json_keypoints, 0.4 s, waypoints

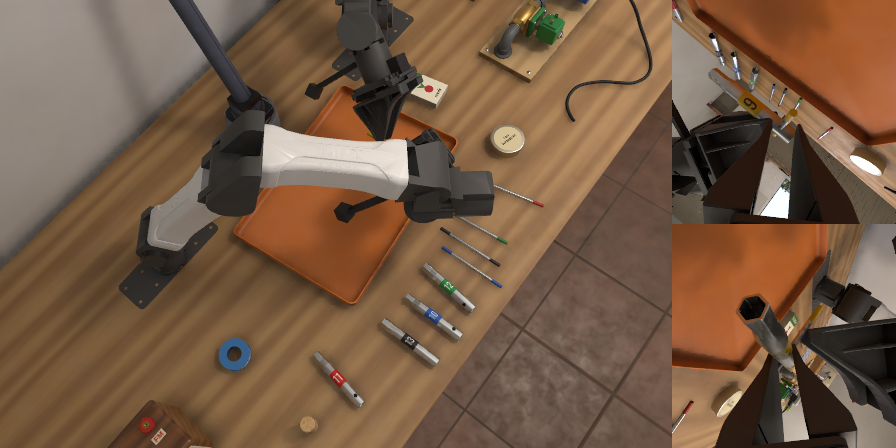R 293 62 100, -54 64 -54, -71 -1 70, 16. L 254 84 105, 73 -32 -60, -4 86 -51, 22. Camera 583 -318 947, -31 25 -92, 77 64 -9
{"right": {"points": [358.0, -15.1, 164.2, 305.4, 62.4, 87.2, 280.0, 62.0, 112.3]}, "left": {"points": [166.2, 122.3, 177.1, 253.2, 102.0, 94.2, 254.8, 65.6, 115.6]}}

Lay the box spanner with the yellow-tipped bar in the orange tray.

{"right": {"points": [358.0, -15.1, 162.2, 302.0, 62.4, 88.5, 283.4, 62.1, 107.0]}, "left": {"points": [165.2, 124.2, 183.2, 251.9, 103.5, 100.2, 253.5, 67.1, 121.6]}}
